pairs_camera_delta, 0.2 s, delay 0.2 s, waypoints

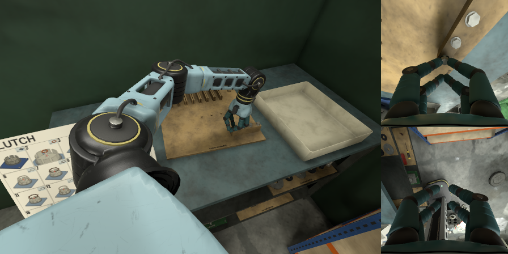R 460 316 208, 1 66 75, 25 73 -64, 15, tips 19 -16 131, 19 15 131, -19 16 131, -19 -16 131. L 179 2 751, -14 75 65, 68 55 -49, 6, tips 18 12 130, 19 -11 129, -19 -6 130, -19 4 130. Base. Head 58 49. Camera 639, 0 -66 -75

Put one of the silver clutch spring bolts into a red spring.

R: position x=+0 y=+0 z=+0 thumb thumb_x=+0 thumb_y=+0 thumb_z=+0 index index_x=+0 index_y=+0 index_z=+0 ring ring_x=+0 ring_y=+0 ring_z=+0 | L: position x=-21 y=-61 z=-63 rotation rx=+2.4 ry=-8.1 rz=-7.3 grip=-6 thumb thumb_x=+0 thumb_y=-21 thumb_z=-11 index index_x=+0 index_y=+31 index_z=-20 middle middle_x=+0 middle_y=+30 middle_z=-22 ring ring_x=+0 ring_y=-32 ring_z=-24 | base forward=+0 left=+0 turn_left=-0.1 | head pan=-0.1 tilt=+0.0
